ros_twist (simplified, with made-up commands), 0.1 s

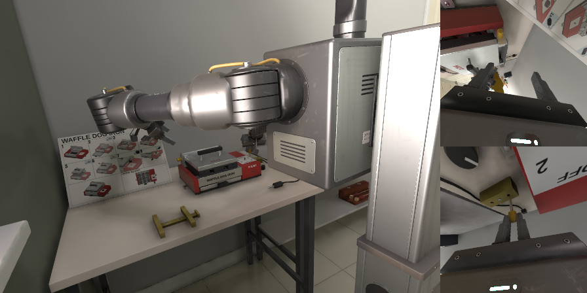R 669 -155 83, 68 -22 -70, 33 94 2, 14. L 716 236 225, 31 -72 -62, 87 -6 50, 80. Base. Camera -311 540 452, 85 -45 -27, -49 -87 -9

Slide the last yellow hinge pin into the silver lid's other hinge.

right_twist: {linear: {x: 0.041, y: 0.054, z: 0.144}, angular: {x: 0.20, y: 0.05, z: -0.08}}
right_gripper: {position: 0.000}
left_twist: {linear: {x: 0.000, y: 0.000, z: 0.000}, angular: {x: 0.00, y: 0.00, z: 0.00}}
left_gripper: {position: 0.080}
cmd_vel: {linear: {x: 0.000, y: 0.000}, angular: {z: 0.00}}
